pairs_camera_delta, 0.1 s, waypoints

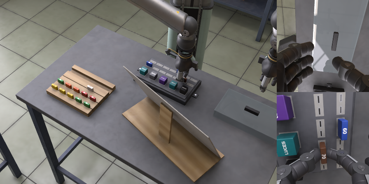R 199 -63 1581, 5 60 80, 55 -68 48, 2, tips 0 -10 143, 23 77 145, 0 10 145, -23 78 145. L 489 -30 1369, 5 61 79, -54 68 -49, 29, tips 0 24 145, 23 -23 147, 0 -23 147, -23 -23 147. Base. Camera 2075, -1 -66 -76

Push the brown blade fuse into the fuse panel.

R: position x=-1 y=+8 z=+9 rotation rx=+0.0 ry=+0.0 rz=+0.3 grip=-2 thumb thumb_x=+0 thumb_y=+23 thumb_z=-13 index index_x=+0 index_y=+0 index_z=+0 middle middle_x=+0 middle_y=-36 middle_z=-23 ring ring_x=+0 ring_y=+1 ring_z=+0 | L: position x=+0 y=+1 z=+0 rotation rx=+0.2 ry=+0.3 rz=+0.1 grip=+1 thumb thumb_x=+0 thumb_y=+0 thumb_z=+0 index index_x=+0 index_y=+0 index_z=+0 middle middle_x=+0 middle_y=+0 middle_z=+0 ring ring_x=+0 ring_y=+0 ring_z=+0 | base forward=+0 left=+0 turn_left=+0.0
